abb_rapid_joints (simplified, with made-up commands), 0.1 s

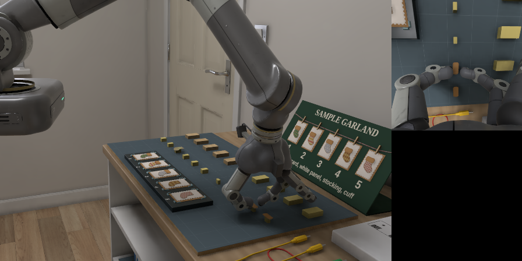R joints -4 57 -37 94 37 68 -92, 601 -151 25, 0 26 -96, 97 22 6, 13, tips 0 -19 158, 30 125 157, 0 17 161, -30 125 157. Torso joints 818. Base. Camera 334 -977 427, 15 95 -26, 99 -15 2
MoveAbsJ [-3.9,56.6,-36.7,94.2,37.3,67.6,-92.3], v10, fine, tool0;
g_MoveTo 12.6;
Set_thumb [0.0,-19.2,157.9];
Set_index [30.3,124.5,157.1];
Set_middle [0.0,16.7,160.5];
Set_ring [-30.3,124.6,157.2];
Set_torso [818.3];
Set_base [0.0,0.0,0.0];

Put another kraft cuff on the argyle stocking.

g_MoveTo 5.8;
Set_thumb [0.0,-14.2,157.9];
Set_index [30.3,124.5,157.2];
Set_middle [0.0,10.6,160.5];
Set_ring [-30.3,124.3,157.2];
